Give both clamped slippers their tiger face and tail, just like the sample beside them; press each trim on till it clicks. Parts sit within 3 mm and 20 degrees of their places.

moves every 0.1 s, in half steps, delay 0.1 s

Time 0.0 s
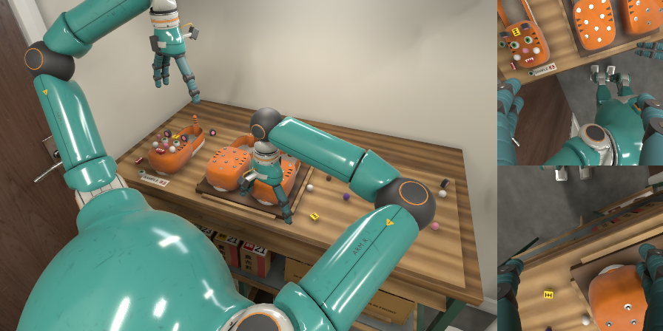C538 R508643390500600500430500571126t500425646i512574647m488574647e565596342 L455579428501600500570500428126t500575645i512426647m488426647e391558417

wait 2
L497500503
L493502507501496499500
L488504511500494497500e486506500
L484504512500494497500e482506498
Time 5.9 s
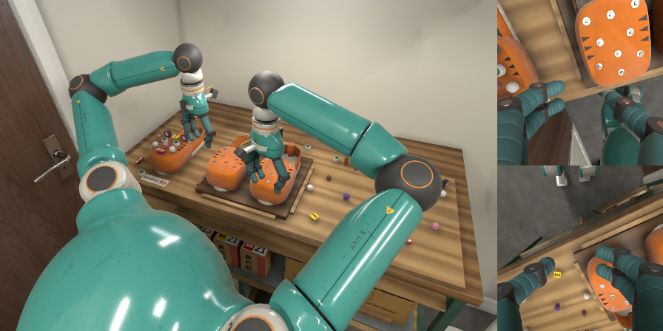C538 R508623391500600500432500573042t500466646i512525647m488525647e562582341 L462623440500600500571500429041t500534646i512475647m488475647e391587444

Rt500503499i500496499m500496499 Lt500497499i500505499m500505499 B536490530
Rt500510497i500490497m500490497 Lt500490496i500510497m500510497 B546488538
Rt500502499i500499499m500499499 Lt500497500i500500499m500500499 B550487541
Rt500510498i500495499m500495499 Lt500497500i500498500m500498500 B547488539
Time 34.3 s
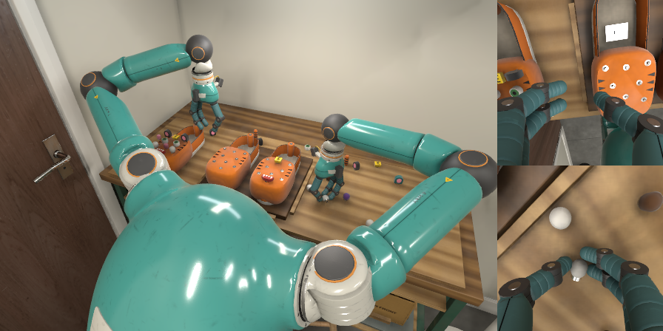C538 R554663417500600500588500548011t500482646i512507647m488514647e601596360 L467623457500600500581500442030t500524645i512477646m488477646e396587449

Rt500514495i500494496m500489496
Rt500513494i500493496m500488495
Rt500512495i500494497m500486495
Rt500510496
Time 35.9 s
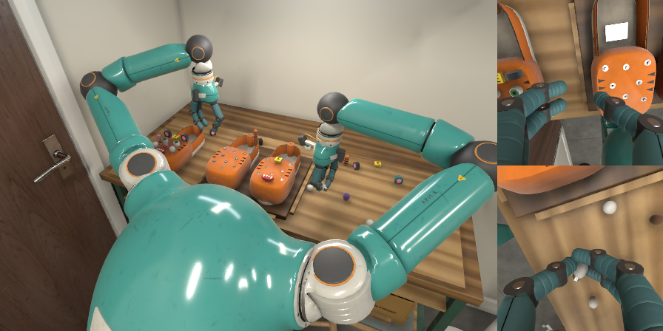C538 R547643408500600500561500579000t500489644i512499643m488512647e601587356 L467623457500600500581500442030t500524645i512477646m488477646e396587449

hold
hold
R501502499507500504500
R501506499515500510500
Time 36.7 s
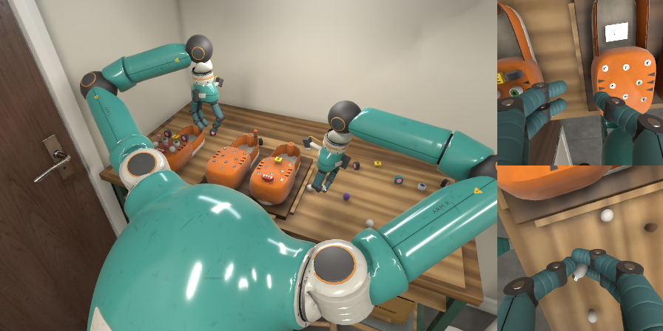C538 R547645408488597519562492578000t500489644i512499643m488512647e608591342 L467623457500600500581500442030t500524645i512477646m488477646e396587449

R503512497529500519500
R503512497529500519500
R502512496531500518500
R502510496531500518500
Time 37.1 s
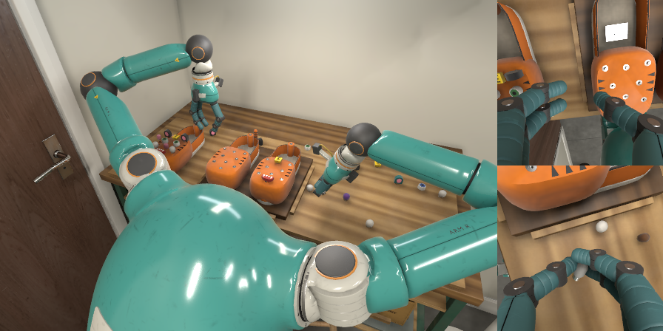C538 R547647408475588540564484575000t500489644i512499643m488512647e613597327 L467623457500600500581500442030t500524645i512477646m488477646e396587449

R503510497528500518500i500498500m500486494
R501512499528500518500
R501512499529500519500
R501512499529500519500
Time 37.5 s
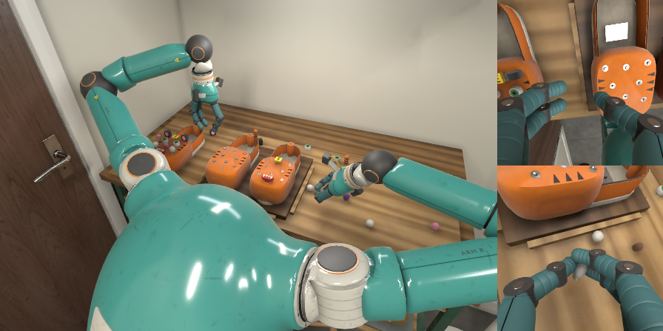C538 R547649408463573557566477571000t500489644i512498643m488512647e614602313 L467623457500600500581500442030t500524645i512477646m488477646e396587449

R501510499527500516500
R499510499522498512500
R500508500520498512500e499540467 Le500500500
R501510499522500515500e499560465 Le500500500
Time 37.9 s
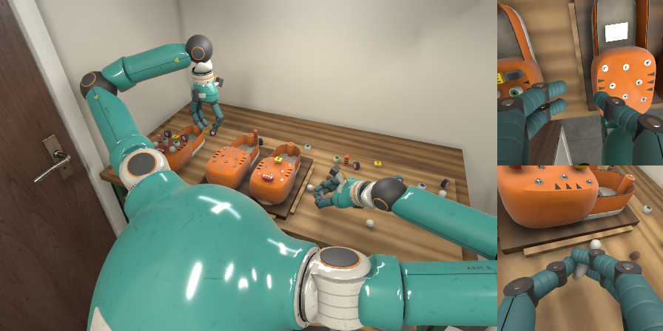C538 R547651408455557569569472567000t500489644i512498643m488512647e614607305 L467623457500600500581500442030t500524645i512477646m488477646e396587449

R501512499527500516500e497554465
R501512499528500518500m500485493e495540469
R501512499528500518500
R501512499524500516500
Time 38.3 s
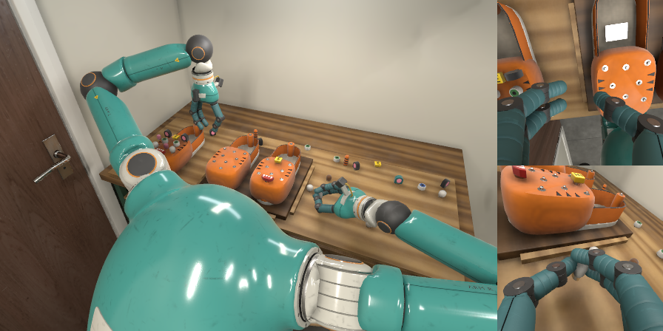C538 R547652408449536578573469561000t500489644i512498643m488512647e614618297 L467623457500600500581500442030t500524645i512477646m488477646e396587449

R500510500520500512500
R500506500513500507500
hold
hold
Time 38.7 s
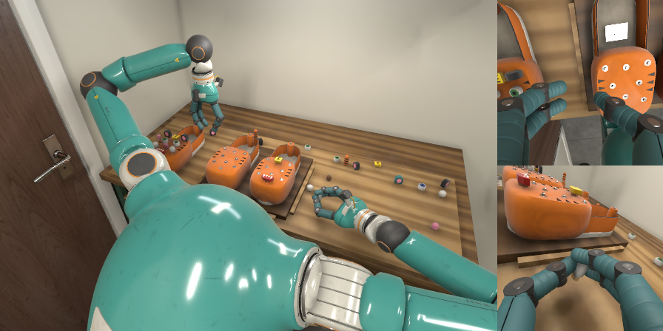C538 R547654407447522582575468557000t500488644i512498643m488511647e613625295 L467623457500600500581500442030t500524645i512477646m488477646e396587449

R500514500
R500528500
R500528500
R500522500
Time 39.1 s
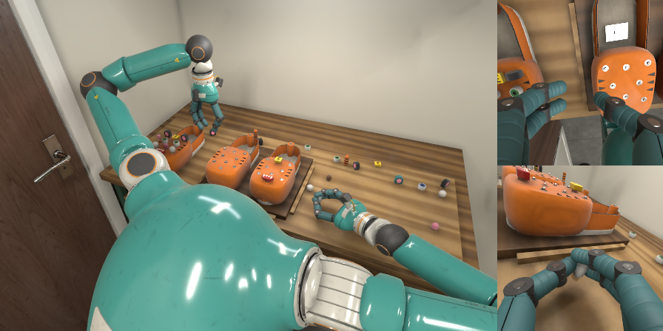C538 R547657408447522582575468557000t500488644i512498643m488511647e612628295 L467623457500600500581500442030t500524645i512477646m488477646e396587449

R500516500
R500512500
R500508500
R500504500
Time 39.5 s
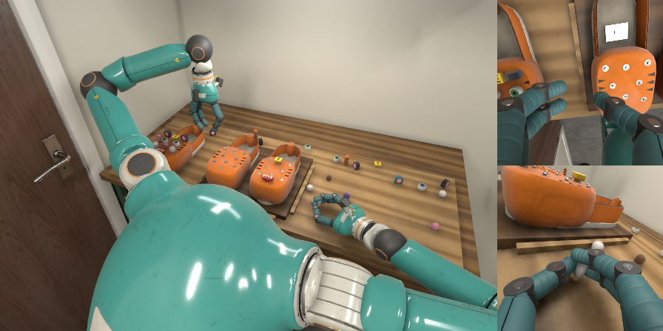C538 R547661408447522582575468557000t500488644i512498643m488511647e612630295 L467623457500600500581500442030t500524645i512477646m488477646e396587449

R500502500
R500502500
hold
hold
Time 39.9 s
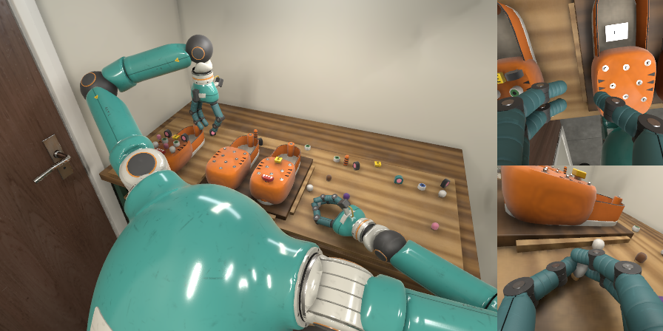C538 R547661408447522582575467557000t500488644i512498643m488511647e612630295 L467623457500600500581500442030t500524645i512477646m488477646e396587449

Rt500504499m500492497
Rt500499500i500499500m500499500
Rt500498500i500502500m500502500
Rt500498500i500503500m500503500
Rt500497499i500505500m500504499
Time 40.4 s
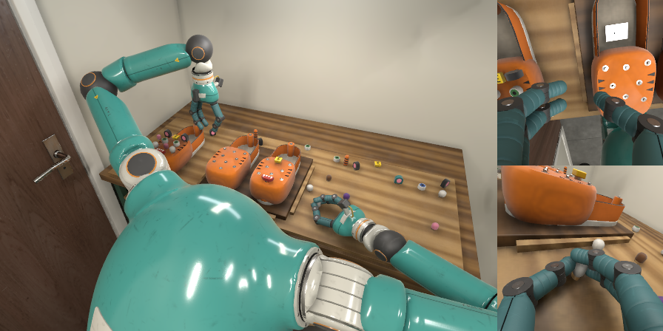C538 R547661407447522582575468557003t500486645i512498643m488513647e612630295 L467623457500600500581500442030t500524645i512477646m488477646e396587449

Rt500492500i500514502m500507500
Rt500488500i500519502m500509499
R500500500t500492501i500518503m500507500
Rt500497501i500513502m500504500
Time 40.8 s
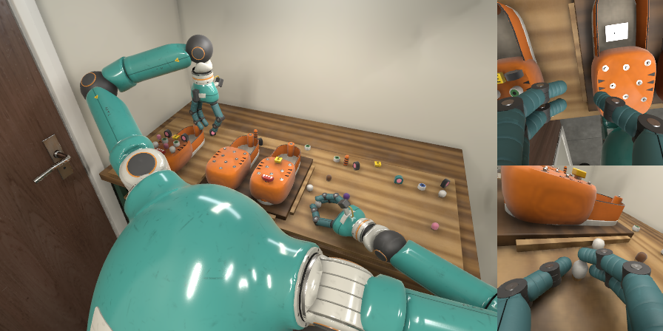C538 R547661408447522582575468557022t500477645i512512645m488520647e612630295 L467623457500600500581500442030t500524645i512477646m488477646e396587449

Rm500501500
hold
hold
R503480494
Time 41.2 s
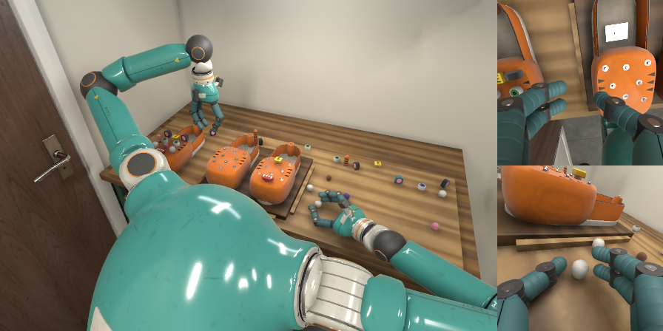C538 R547661408447522582575468557028t500476646i512521646m488522647e612630295 L467623457500600500581500442030t500524645i512477646m488477646e396587449

R504462490
R506456489
R506460489
R504476493
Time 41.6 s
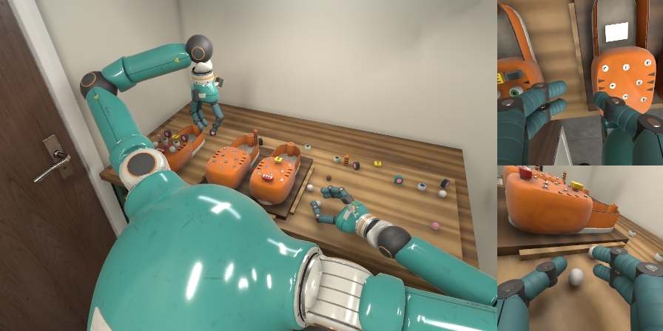C538 R548654406447522582575468557028t500476646i512522646m488522647e612620293 L467623457500600500581500442030t500524645i512477646m488477646e396587449

R501492499
hold
hold
R500498500493500496500
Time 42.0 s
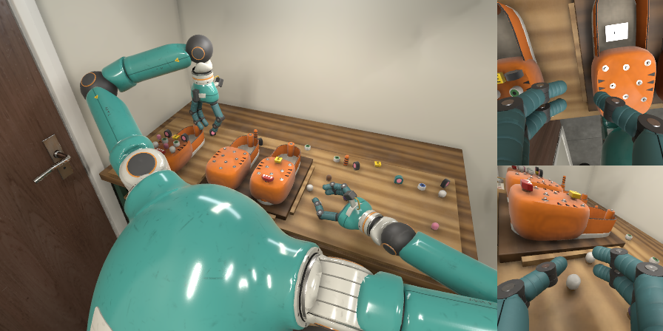C538 R549652405447522582575468557028t500476646i512522646m488522647e612619292 L467623457500600500581500442030t500524645i512477646m488477646e396587449

R500494503485502490500
R501494504482502487500e503470511
R500496503480500488500e503500509
R497494500478498488500e504522510
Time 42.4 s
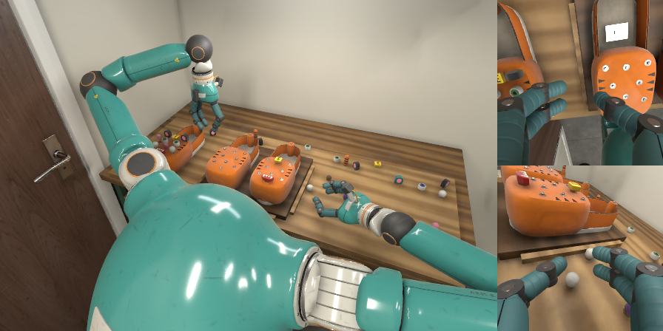C538 R549651406450536579573468561028t500476646i512522646m488522647e613614295 L467623457500600500581500442030t500524645i512477646m488477646e396586449

R497494500475498485500e507528521
R497490503472500482500
R498490504472500482500
R498492504469500482500
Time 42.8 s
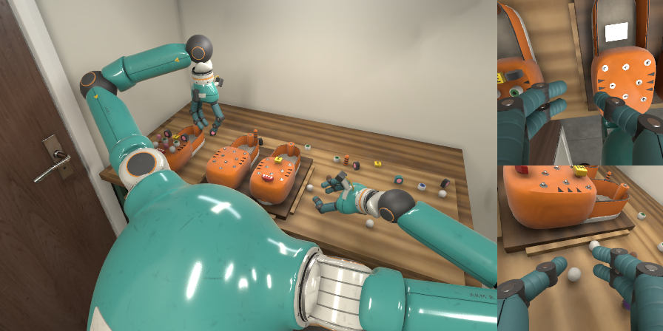C538 R548650406455557569569473567028t500476646i512522646m488522647e615617302 L467623457500600500581500442030t500524645i512477646m488477646e396587449

R498492504469502482500
R498492504471502481500
R500494506471500481500
R498494504471500481500
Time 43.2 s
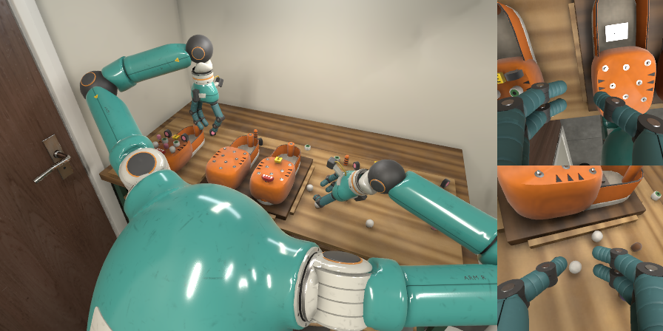C538 R548648407465577554565479573028t500476646i512522646m488522647e616616318 L467623457500600500581500442030t500524645i512477646m488477646e396587449

R498492504471500481500
R498492504469500482500
R497492506469500482500
R497492506471500481500
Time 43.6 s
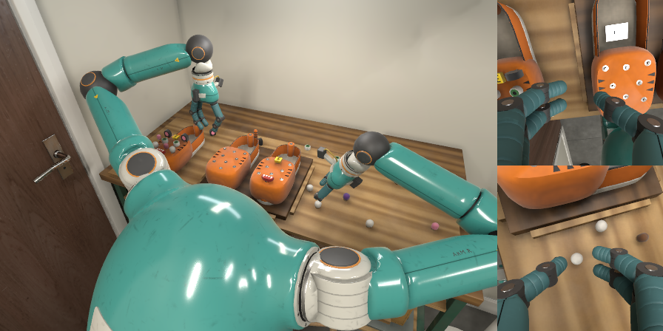C538 R548647407477591535563486577028t500476646i512522646m488522647e614612336 L467623457500600500581500442030t500524645i512477646m488477646e396587449

R497494506471502481500
R497494506471502481500
R497494506471500481500
R497492506472500482500
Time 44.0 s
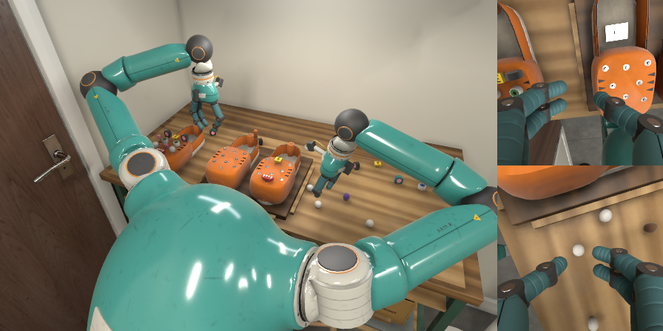C538 R548646408491599514562494579028t500476646i512522646m488522647e608607352 L467623457500600500581500442030t500524645i512477646m488477646e396587449

R497494506476500487500
R498496504482500490500e478470532
R499498501490500493500
hold
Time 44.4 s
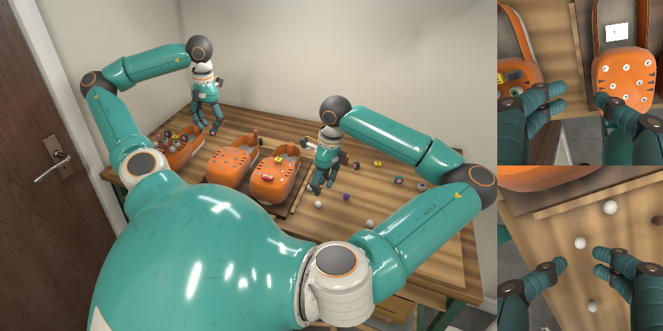C538 R547645408500600500561500579028t500476646i512522646m488522647e603601360 L467623457500600500581500442030t500524645i512477646m488477646e396587449

hold
hold
R500524500500498500500t500502499i500499500m500499500
R497546500499496501500t500506498i500497499m500496499
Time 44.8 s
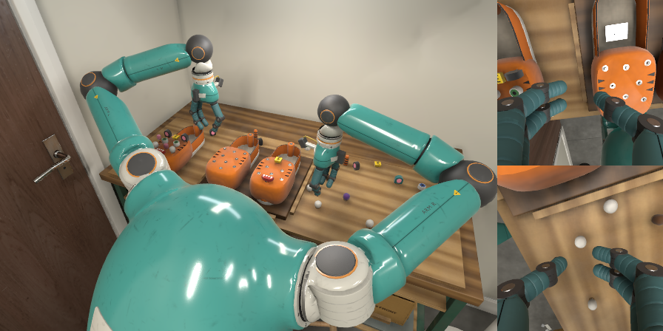C538 R547647408500600500561500579028t500477646i512522646m488522647e603602360 L467623457500600500581500442030t500524645i512477646m488477646e396587449

R496554501499494501500t500502500i500499500m500499500
R496552501500494500500t500504499i500497499m500497499
R499546501t500500501i500499501m500499501
R500540500t500502500i500499500m500498500
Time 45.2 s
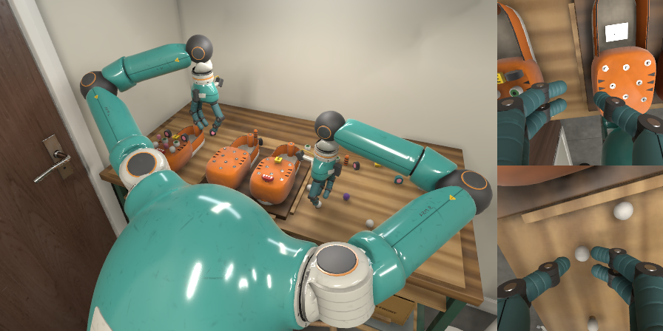C538 R547658408500600500558500581022t500481645i512519646m488520646e604609360 L467623457500600500581500442030t500524645i512477646m488477646e396587449

R500526500t500501501i500499501
R500512500t500504500i500496500m500495500
R500504500t500504500
Rt500505500i500495500m500496500
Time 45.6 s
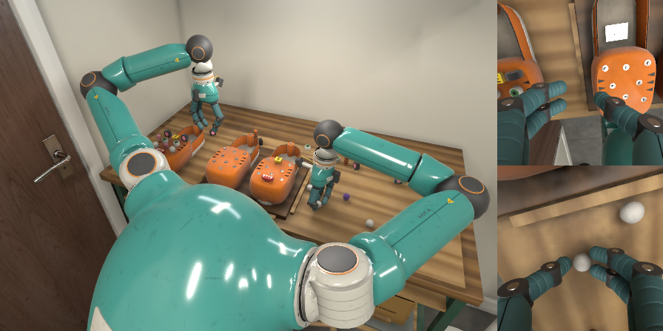C538 R547662408500600500558500581016t500484645i512517646m488516647e604611360 L467623457500600500581500442030t500524645i512477646m488477646e396587449

Rt500504500i500495500m500495500
Rt500502500m500495500
Rt500501500i500499500m500499500
Rt500505498i500498499m500498499
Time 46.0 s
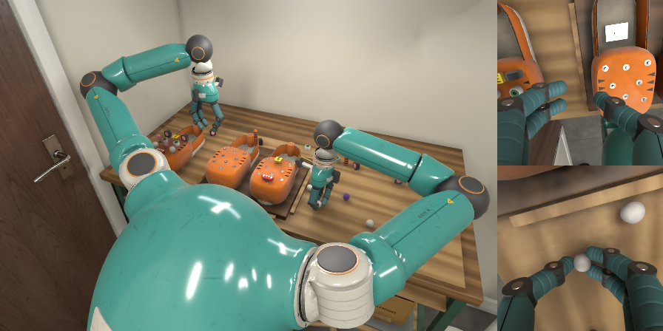C538 R547662408500600500558500581012t500485646i512514647m488514647e604611360 L467623457500600500581500442030t500524645i512477646m488477646e396587449

Rt500508497i500495498m500496498
Ri500495498
R500496500i500494498m500495498
R493476501
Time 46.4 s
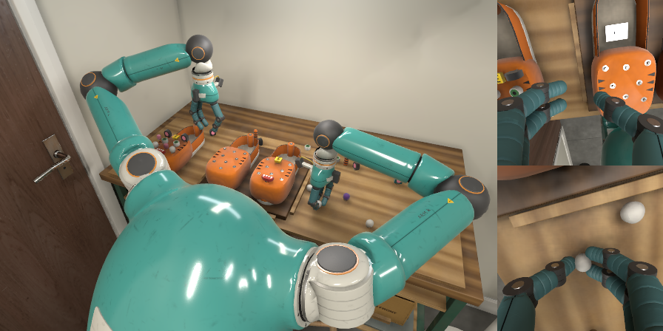C538 R547662408500600500558500581010t500487645i512514647m488514647e604611360 L467623457500600500581500442030t500524645i512477646m488477646e396587449

R484452507500498500500m500495498
R466434513500492500500
R450424517500490500500
R440422521500488500500e457448547
